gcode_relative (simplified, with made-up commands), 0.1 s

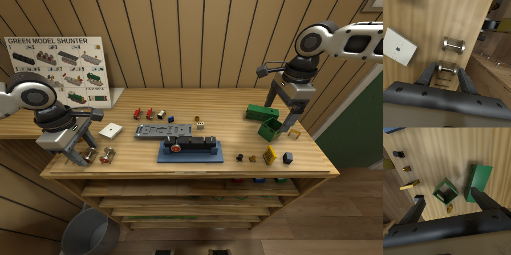R 468 -266 101, 0 -1 -100, 100 0 0, 110. L 368 312 35, -1 0 -100, -100 -1 1, 55. Base. Head 0 45. Camera 121 0 390, 71 0 -71, 0 -100 0

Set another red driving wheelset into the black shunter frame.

T2 G91 G1 X0.0 Y-0.3 Z-2.2
